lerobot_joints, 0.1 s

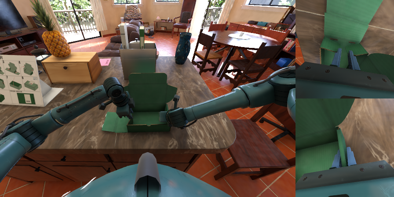R joints 91 28 -126 112 -149 62 -70, 491 -108 23, 64 3 -77, 3 -100 -1, 15. L joints 54 31 -60 103 58 -90 153, 469 89 64, 18 -18 -97, 98 7 17, 22. Torso joints 498. Base. Head 0 43. Camera 107 0 512, 73 0 -68, 0 -100 0
{"right_j1.pos": 91.0, "right_j2.pos": 28.4, "right_j3.pos": -125.6, "right_j4.pos": 111.9, "right_j5.pos": -149.4, "right_j6.pos": 62.3, "right_j7.pos": -70.3, "right_grip.pos": 14, "left_j1.pos": 53.7, "left_j2.pos": 30.8, "left_j3.pos": -60.5, "left_j4.pos": 103.4, "left_j5.pos": 57.7, "left_j6.pos": -90.4, "left_j7.pos": 153.2, "left_grip.pos": 20, "t1.pos": 498.1, "forward.pos": 0.0, "left.pos": 0.0, "turn_left.pos": 0.0, "pan.pos": 0.0, "tilt.pos": 43.1}

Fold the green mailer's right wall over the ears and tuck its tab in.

{"right_j1.pos": 88.2, "right_j2.pos": 27.4, "right_j3.pos": -126.7, "right_j4.pos": 109.9, "right_j5.pos": -154.3, "right_j6.pos": 63.1, "right_j7.pos": -67.8, "right_grip.pos": 14, "left_j1.pos": 53.4, "left_j2.pos": 30.5, "left_j3.pos": -61.2, "left_j4.pos": 102.1, "left_j5.pos": 57.6, "left_j6.pos": -90.3, "left_j7.pos": 152.5, "left_grip.pos": 21, "t1.pos": 495.9, "forward.pos": 0.0, "left.pos": 0.0, "turn_left.pos": 0.0, "pan.pos": 0.1, "tilt.pos": 43.0}
